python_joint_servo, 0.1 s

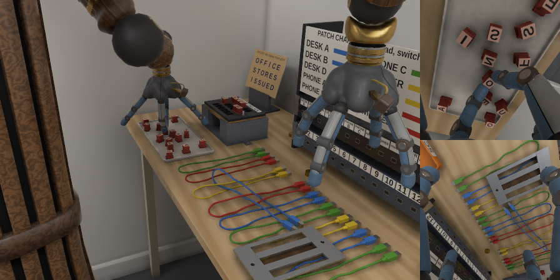R joints 100 91 -122 133 68 -66 -53, 359 -498 216, 0 0 -100, 0 100 0, 195, tips 0 -110 179, 109 0 179, 0 109 179, -109 0 179. L joints -78 52 123 115 -41 -83 -5, 460 216 36, 0 0 -100, -68 -73 0, 15, tips 0 18 179, 140 0 162, 0 -17 179, -140 0 163. Torso joints 517. Camera -273 -792 550, 62 66 -42, 73 -69 0
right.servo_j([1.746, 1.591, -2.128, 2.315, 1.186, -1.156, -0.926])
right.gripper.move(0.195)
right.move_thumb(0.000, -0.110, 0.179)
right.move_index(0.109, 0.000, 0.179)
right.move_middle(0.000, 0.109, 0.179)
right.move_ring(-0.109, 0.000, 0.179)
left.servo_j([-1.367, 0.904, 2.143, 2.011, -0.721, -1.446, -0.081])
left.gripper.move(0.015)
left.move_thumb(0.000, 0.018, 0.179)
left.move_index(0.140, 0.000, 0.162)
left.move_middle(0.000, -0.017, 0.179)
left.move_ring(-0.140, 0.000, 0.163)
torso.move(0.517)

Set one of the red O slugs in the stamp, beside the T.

left.servo_j([-1.368, 0.914, 2.127, 2.037, -0.736, -1.469, -0.090])
left.gripper.move(0.000)
left.move_thumb(0.000, 0.015, 0.177)
left.move_index(0.137, 0.000, 0.165)
left.move_middle(0.000, -0.013, 0.177)
left.move_ring(-0.139, 0.000, 0.163)
